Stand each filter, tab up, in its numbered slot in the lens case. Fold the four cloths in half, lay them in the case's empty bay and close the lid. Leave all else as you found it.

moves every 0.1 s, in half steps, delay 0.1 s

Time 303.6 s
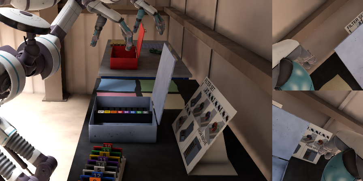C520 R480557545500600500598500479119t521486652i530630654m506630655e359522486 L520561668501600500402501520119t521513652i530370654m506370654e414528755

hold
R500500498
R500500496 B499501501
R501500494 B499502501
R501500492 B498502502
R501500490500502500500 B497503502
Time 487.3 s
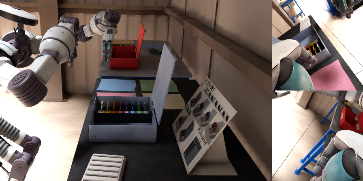C520 R417607657500600500497500600001t521543653i524573655m509555593e400601532 L462607706500600500497500600119t521514652i530370654m506370654e407594817

Ri500501500
Rt500494501i500509501m499500505
Rt499477503i500527503m498504525
Rt500460502i502539501m497530550
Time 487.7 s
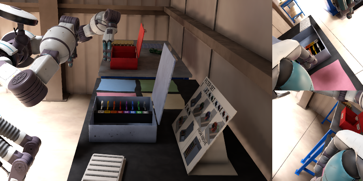C520 R417607657500600500497500600007t521539654i524579656m508554597e400601532 L462607706500600500497500600119t521514652i530370654m506370654e407594817

Rt501457499i503540498m498558552
Rt501468496i506530496m499567532
Rt500481496
Rm500521500
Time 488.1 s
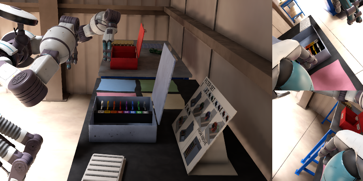C520 R417607657500600500497500600109t522492654i528626655m506618655e400601532 L462607706500600500497500600119t521514652i530370654m506370654e407594817

hold
hold
Rm500501500 B504498500
B513492500
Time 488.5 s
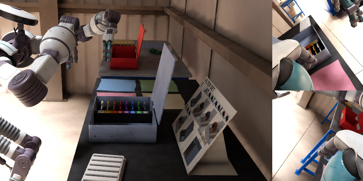C520 R417607657500600500497500600119t521486652i530627654m506630654e400601532 L462607706500600500497500600119t521514652i530370654m506370654e407594817

B526484500
B538476500
B547471500
B552468500
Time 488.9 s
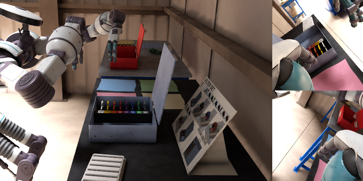C520 R432607649500600500497500600119t521486652i530627654m506630654e414601524 L477607698500600500497500600119t521514652i530370654m506370654e421594809

B552469500
B547472500
B538476500
B527483500
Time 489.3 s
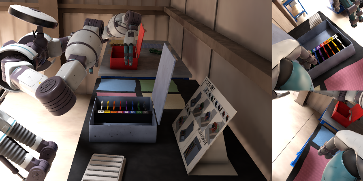C520 R453607637500600500497500600119t521486652i530627654m506630654e435601512 L498607686499600500497500600119t521514652i530370654m506370654e442594797

B515491500
hold
hold
hold
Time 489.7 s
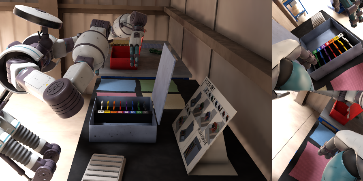C520 R456607635500600500497500600119t521486652i530627654m506630654e438601510 L501607684500600500497500600119t521514652i530370654m506370654e446594795

hold
hold
hold
R500500500
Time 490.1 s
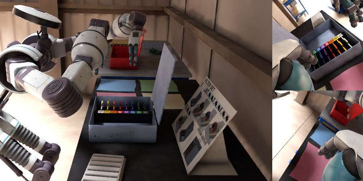C520 R456607635500600500497500600119t521486652i530627654m506630654e438601510 L501607684500600500497500600119t521514652i530370654m506370654e445594795

hold
hold
hold
hold
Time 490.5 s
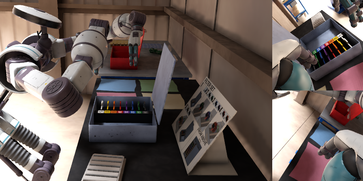C520 R456607635500600500497500600119t521486652i530627654m506630654e438601510 L501607684500600500497500600119t521514652i530370654m506370654e445594795

Re491480495
Re481466488
Re478462485
Re479462487
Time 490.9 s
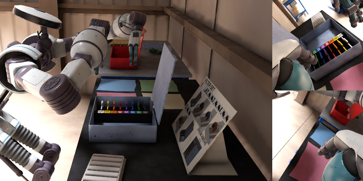C520 R456607635500600500497500600119t521486652i530627654m506630654e436596509 L501607684500600500497500600119t521514652i530370654m506370654e445594795

Re477462489
Re479462491
R500500500e477464489
Re477464489
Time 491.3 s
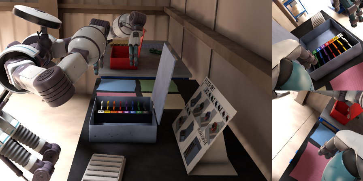C520 R456607635500600500497500600119t521486652i530627654m506630654e432590507 L501607684500600500497500600119t521514652i530370654m506370654e445594795

R498500500e479464493
Re479464493
Re480466496
Re482470496
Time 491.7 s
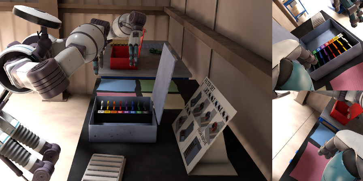C520 R456607635500600500497500600119t521486652i530627654m506630654e427580505 L501607684500600500497500600119t521514652i530370654m506370654e445594795

Re484472498
hold
hold
hold
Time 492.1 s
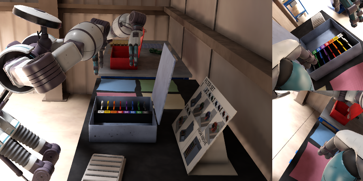C520 R456607635500600500497500600119t521486652i530627654m506630654e425577505 L501607684500600500497500600119t521514652i530370654m506370654e445594795

R499508510t500502500i500499500m500498500 L500508500t500498501i500502501m500502500
R500514520t500505501i500495500m500494500 L500518500t500495501i500505501m500506500
R498522534t500508501i500493500m500491500e522486519 L502528500t500492501i500508501m500509500
R499526542t500509501i500494499m500490500 L504534500t500491501i500509500m500510500
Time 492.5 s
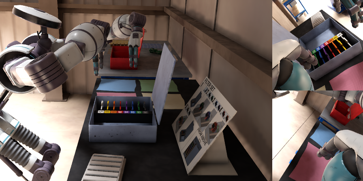C520 R456609638500600500497500600113t521490653i530620656m506626654e427577506 L501609684500600500497500600115t522510653i530375655m506374654e445595796

R498530548t500510500i500496498m500490500 L502538498t500490500i500510500m500510500
R498532548t500511500i500495499m500489500 L502542498t500490500i500510500m500510500
R498532548t500511500i500493500m500489500 L502546498t500489500i500510500m500511500e495518505
R498532548502500500500t500511500i500491500m500489500 L502546498t500489500i500510500m500511500e493514507
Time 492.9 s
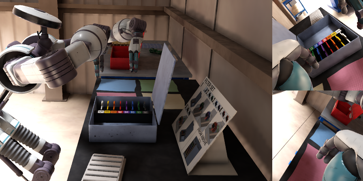C520 R456616649500600500497500600086t521505653i530612655m506610654e436574514 L502619684500600500497500600085t522495653i530390655m506389654e445600797

R498532550t500511500i500490500m500490500 L502544500t500489500i500510500m500511500
R498532548t500511500i500490500m500490500 L502546500t500490500i500510500m500511500
R498532548t500503500i500491500m500495500e536490539 L502546498t500492500i500504500m500505500
R498532550t500502500i500495500m500496500e535486541 L502544498t500498500i500504500m500504500
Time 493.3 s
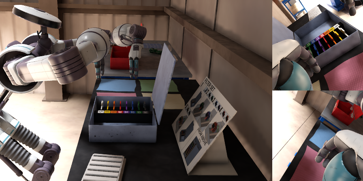C520 R455623660499600500497500600061t521517653i530599655m506598654e444572522 L502629684500600501497499600061t522482653i530401655m506402655e444604798

R498532550t500502500i500497500 L500542498t500498500
R498530548t500501500m500499500 L500540500t500497500i500504500m500502500
R498532548t500507499i500494499m500497499 L500540500t499500500i500501500
R498532548t500502500i500499500m500499500e535494545 L502532498498500500500t499500500
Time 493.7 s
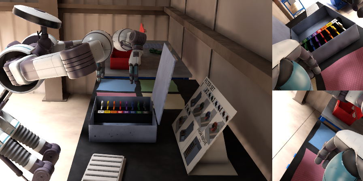C520 R455630670499600500497500600056t521519653i530595655m506596654e453571531 L502637684500600501497499600056t522480653i530404655m506404654e443608798

R498534546i500501500e533494546 L502528498
R497534542500500500500e531498542 L500528500
R498534532m500501500e526504535 L500528500
R499532524e519504526 L500526500
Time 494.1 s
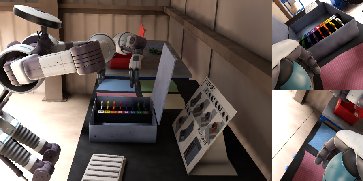C520 R455637679499600499497501600056t521520653i530596655m506596654e460570540 L503643683500600500497500600056t521481653i530404655m506404654e443611799

R500532518 L500526498e498506502
R498532514 L500526500e498506502
R499532512 L500526500e496508503
R499532510 L500530500
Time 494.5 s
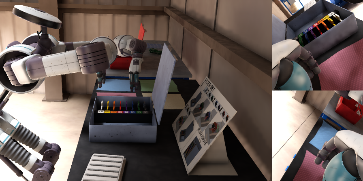C520 R455644682499600500497500600056t521520653i530596655m506597654e463572544 L503649683500600500497500600056t521481653i530404655m506404654e442613799

R499532508 L500526500
R500536504 L500526500
R500536502 L500526500
R500534500e506512501 L500528500
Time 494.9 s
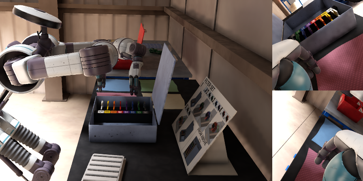C520 R455651684499600500497500600056t521520653i530596655m506597654e465576546 L503654683500600500497500600056t521481653i530404655m506404654e442615799

R500534500 L500526500
R498534500 L498526500
R498532500 L498524500
R500526500 L500520500
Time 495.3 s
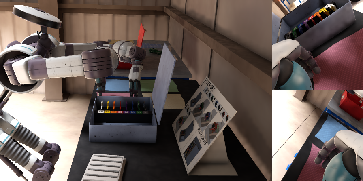C520 R454658684499600500497500600056t521520653i530596655m506597654e466579547 L503660683500600500497500600056t521481653i530404655m506404654e441618799

R500516500 L502512500
R500506500
hold
hold
R502504498 L500502500
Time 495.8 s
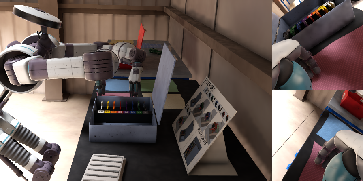C520 R454660684499600500497500600056t521520653i530596655m506597654e467580547 L503661683500600500497500600056t521481653i530404655m506404654e441619799

R502508498 L500506500
R502510498 L498508500
R502508498 L498508500
R502508498502500498500 L500508500
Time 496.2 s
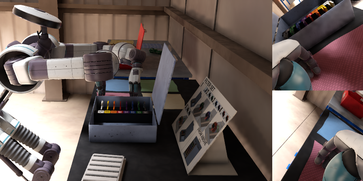C520 R455662683499600500497500600056t521520653i530596655m506597654e467582547 L503663683500600500497500600056t521481653i530404655m506404654e441619800

R502508498 L500508500
R500506500e500496502
hold
hold
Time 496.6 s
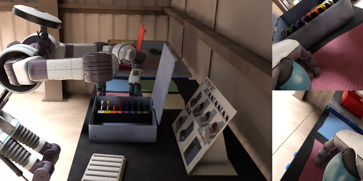C520 R455663683500600501497499600056t521520653i530596655m506597654e467582546 L503664683500600500497500600056t521481653i530404655m506404654e441620799

hold
R500500498 L500500500
R500502498 L500504500
R500504500 L500506500
R500506500 L500506500
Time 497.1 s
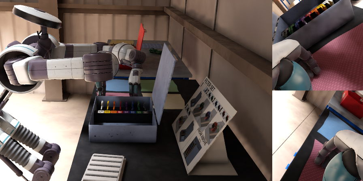C520 R455663683500600501497499600056t521520653i530596655m506597654e467582546 L503664683500600500497500600056t521481653i530404655m506404654e440620800

R500506500 L500506500
R500506500 L500506500
R500504500 L500506500
R502504500 L500508500t501500500m500499500
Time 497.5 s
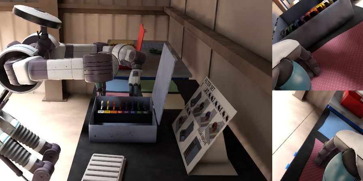C520 R455665683500600501497499600056t521520653i530596655m506597654e467583546 L503665683500600500497500600056t521481653i530404655m506404654e440621800

R502506500 Lt501499500
R500506500
R500506500 L500506500
hold
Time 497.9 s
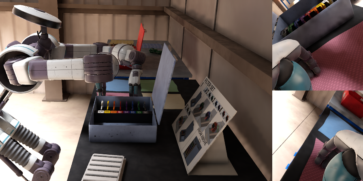C520 R455665683500600501497499600056t521520653i530596655m506596654e467583546 L503665683500600500497500600056t521481653i530404655m506404654e440621800

hold
Rt500501500 Li500501500
Rt500506500i500496500m500498500 Lt501493499i500504499m500502500
Rt501512499i500493500m500497500 Lt501488499i500508499m500503500
Rt501516498i500490499m500495499 Lt501485498i500509499m500504499
Rt501519497i500486498m500493499 L500506502t501484497i500512498m500507499
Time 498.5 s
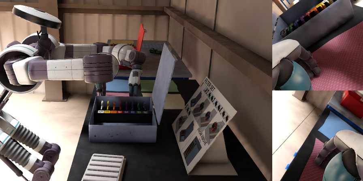C520 R455665683500600501497499600047t522527653i529594655m506594654e467583546 L503665683500600500497500600046t522473653i530409654m506405654e440621799

Rt501511498m500494499 Lt501490498i500509499m500507499
Rt500503500i500494499m500496500 L502506502t500498500i500506500
Rt500497501i500498500m500497500 L502506502t499503501m500503500
R500504500t499496502i500501501 Lt499504502m500502501
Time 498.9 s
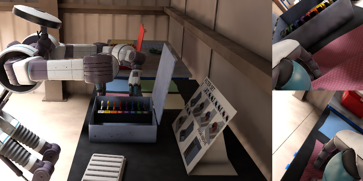C520 R455665683500600501497499600026t522539651i529583653m506589653e467583546 L503665683500600499497501600029t523462651i530416654m506412653e440621799

Rt499496501m500498501 Lt499504501i500501500
R500506498t499496501m500498501
Rm500498501 Lm500501500
Rt500496501 Lt500503501i500500501
Rt500494501i500503501m500501500 Lt500505501i500498500m500499500
R502506498t500491501i500506501m500503500 Lt500507501i500495500m500497500
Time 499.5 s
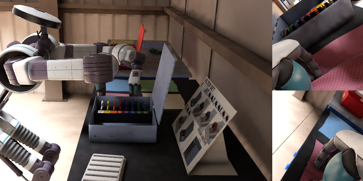C520 R455665683501600501497499600030t522535652i529584654m506587654e467583546 L503665683500600499497501600033t522467652i530415654m506413654e440621799

Rt500490501i500507501 Lt500507500i500495500
Rt500491501i501507501m500503501 Lt499509501i500495501m500497501
Rt499491501i501507501m500503501 Lt499509501i500495501m500497501
Ri501507500 Lt499508501i500494501
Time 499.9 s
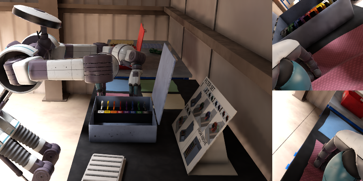C520 R455665683500600501497499600039t522528653i530587654m506589654e467583546 L503665683500600500497500600040t521472653i530413654m506411654e440621799

Rt499493500i500507500
Rt500493500i500506500 Lt500506501i500495501m500497501
Rm500503500
R500504500t500502500i500498500m500500501 Lt500501500i500499500m500499500
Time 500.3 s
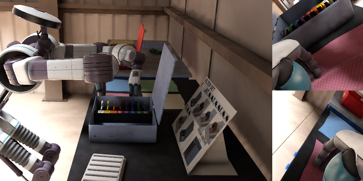C520 R455665683500600501497499600047t521524653i530592654m506589654e467583547 L503665683500600500497500600044t521474653i530410655m506410654e440621799

Rt500505500i500498500m500499500 L500508502t500493499i500503499m500502499
R502506500t501514498i500492499m500496499 L500506502t501487498i500507499m500504499
Rt502523495i499487497m500493498 Lt501482497i500511498m500506499
Rt503531492i499482496m500490497 Lt502477494i500515497m500507498
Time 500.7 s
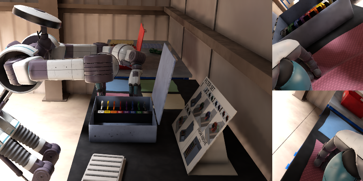C520 R455665683500600501497499600029t522535651i530584653m506586653e467583547 L503665683500600500497500600030t522464651i530414654m506413653e440621799

Rt502521494m500491498 L502506502t501483496i500514497m500507499
Rt500507499i500494500m500494500 L500506502t500494499i500507499
R500502500t499495503i500501501 Lt499504502i500499501m500503501
R500504500t499492504i500503502m500499502 Lt499507503i500497502
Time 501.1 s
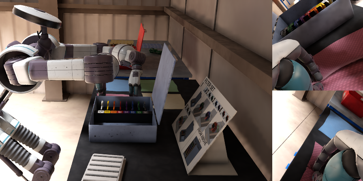C520 R455666683500600501497499600003t523552648i529574652m506577652e467584547 L503666683500600499497501600010t523452649i530426652m506418653e440621800

Rt499492503 L502506502t499507503i500497502m500503501
Rt499494503 L502508502t500506502i500497501
Rt499495502i501503502 Lt500504501
Rt500495501i501503501 Lt500504501
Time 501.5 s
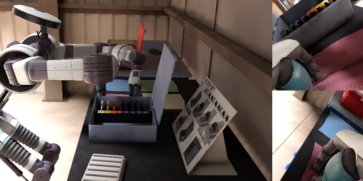C520 R455666683500600501497499600010t522545651i529575653m506577653e467584547 L503665683500600499497501600016t522457651i530423653m506419654e440621800

Rt499492501i500505501m500503501 Lt500506501i500497501m500500501
Rt499489502i500508501m500506501 L500508504t499509502i500494501m500497501
Rt499489502i500508502m500507501 Lt499510502i500494501
R500506500t500488502i500508502m500508501 Lt499509502i500494501m500497501
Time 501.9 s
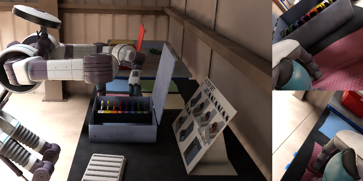C520 R455665683500600501497499600019t522540652i530579653m506580653e467583547 L503665683500600499497501600023t522461652i530419654m506418654e440621800

Rt500488502i500508502m500507501 L502508502t500510501m500497500
R500506500t500489502i500509502 Lt500511501i500496500
Rt500490501m500504501 Lt500511501m500497500
R502506500t500498501i500502501m500498501 L500506500t500501500i500499500m500499500
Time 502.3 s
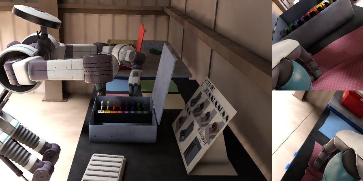C520 R455665683500600501497499600031t521532653i529582654m506586654e467583547 L503665683500600500497500600030t522466652i530416654m506416654e440621799

Rt500505500i500499500m500499500 Lt500494500i500505500m500502500
R502506500t501511498i500495499m500498499 L500506502t501486497i500509498m500505499
Rt501517497i500492498m500496499 Lt502478494i500514496m500507498
R502504500t502521494i500489497m500495498 L502508500t502477493i500512496m500507498
